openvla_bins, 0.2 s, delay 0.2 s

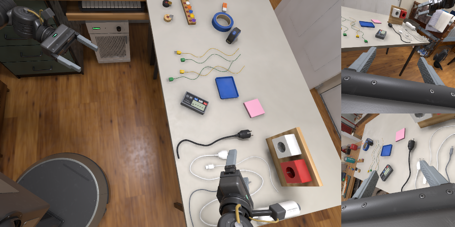R 193 154 555, 34 -44 83, 43 86 28, 92. L -288 -191 666, 85 49 16, -38 81 -45, 92. Camera 767, 16 -35 -92

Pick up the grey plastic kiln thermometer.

124 111 151 114 123 148 213 143 140 136 132 121 122 213
